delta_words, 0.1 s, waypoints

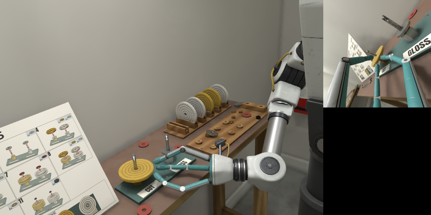R -58 465 657, -98 2 20, 1 100 -3, 26, tips 0 -20 200, 16 9 200, -16 10 199. Base. Camera 515, -4 39 92, 99 10 0

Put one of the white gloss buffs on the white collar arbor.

R right 70 up 23 away 64 tipnear 29 cw 10 tipright 5 open 1t500500500i501500500m499500500 B500500500
